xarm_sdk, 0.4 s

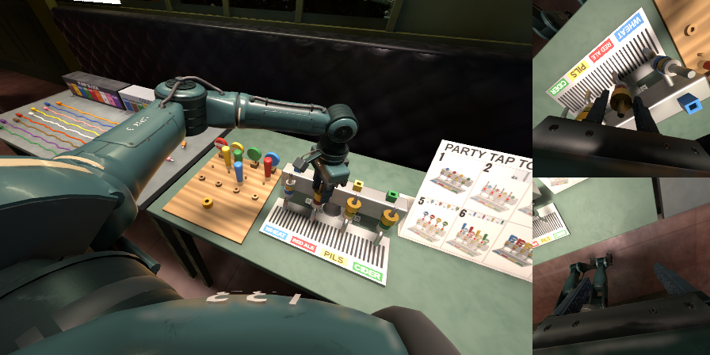R 309 -368 384, 0 0 -100, 0 -100 0, 110. L 500 117 149, 0 0 -100, 69 72 0, 42. Base. Head 32 45. Camera 99 43 585, 60 37 -71, 52 -85 0
right.set_servo_cartesian([309.3, -368.0, 383.9, 180.0, 0.0, 0.0])
right.set_gripper_position(850)
left.set_servo_cartesian([499.6, 117.0, 148.9, 180.0, -0.1, 136.3])
left.set_gripper_position(325)
base.move(0.0, 0.0, 0.0)
head.move(31.6, 45.0)

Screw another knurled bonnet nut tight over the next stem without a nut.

right.set_servo_cartesian([309.0, -368.0, 383.9, 180.0, 0.0, 0.0])
left.set_servo_cartesian([499.5, 117.4, 149.1, 179.9, -0.1, 170.9])
base.move(-0.1, 0.0, 0.0)
head.move(31.5, 45.0)
